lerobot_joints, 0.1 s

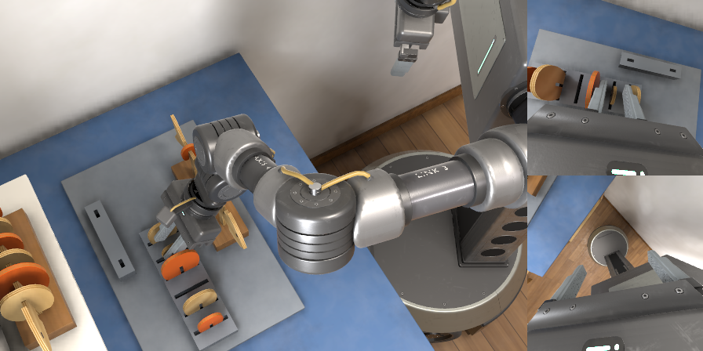R joints 153 -14 -93 101 -67 61 -146, 274 62 388, 1 -23 -97, -9 -97 23, 110. L joints 101 25 -123 94 -66 -26 8, 653 293 87, 50 28 -82, 48 -87 0, 29. Torso joints 721. Base. Camera 495 737 1277, -1 -44 -90, -100 0 1
{"right_j1.pos": 153.0, "right_j2.pos": -14.5, "right_j3.pos": -93.2, "right_j4.pos": 101.3, "right_j5.pos": -67.1, "right_j6.pos": 60.8, "right_j7.pos": -145.6, "right_grip.pos": 100, "left_j1.pos": 101.5, "left_j2.pos": 24.9, "left_j3.pos": -123.1, "left_j4.pos": 93.8, "left_j5.pos": -65.8, "left_j6.pos": -26.1, "left_j7.pos": 7.7, "left_grip.pos": 27, "t1.pos": 721.3, "forward.pos": 0.0, "left.pos": 0.0, "turn_left.pos": 0.0}

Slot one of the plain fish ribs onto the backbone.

{"right_j1.pos": 153.0, "right_j2.pos": -14.5, "right_j3.pos": -93.3, "right_j4.pos": 101.3, "right_j5.pos": -67.1, "right_j6.pos": 60.8, "right_j7.pos": -145.7, "right_grip.pos": 100, "left_j1.pos": 100.1, "left_j2.pos": 24.7, "left_j3.pos": -123.4, "left_j4.pos": 92.1, "left_j5.pos": -64.4, "left_j6.pos": -26.7, "left_j7.pos": 6.5, "left_grip.pos": 22, "t1.pos": 721.3, "forward.pos": -0.1, "left.pos": 0.0, "turn_left.pos": 0.0}
